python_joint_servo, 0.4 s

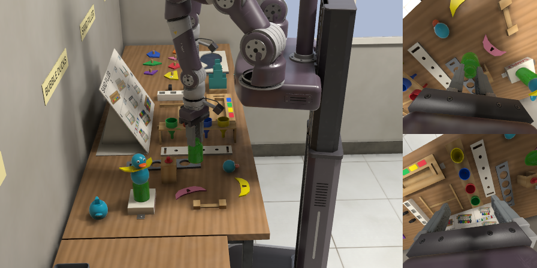R joints -14 17 32 120 0 12 14, 328 -124 252, 0 0 -100, 0 100 0, 94. L joints -17 36 38 121 0 -15 -13, 270 124 146, 0 0 -100, 50 86 0, 27. Torso joints 859. Base. Camera 2 1541 963, 15 -86 -48, -99 -16 -1
right.servo_j([-0.240, 0.288, 0.554, 2.099, -0.002, 0.201, 0.242])
right.gripper.move(0.094)
left.servo_j([-0.302, 0.629, 0.665, 2.107, 0.007, -0.256, -0.231])
left.gripper.move(0.027)
torso.move(0.859)
base.move(0.000, 0.000, 0.000)

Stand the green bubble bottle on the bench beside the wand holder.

right.servo_j([-0.241, 0.287, 0.555, 2.101, -0.002, 0.199, 0.242])
left.servo_j([-0.311, 0.815, 0.735, 1.957, 0.000, -0.360, -0.218])
left.gripper.move(0.022)
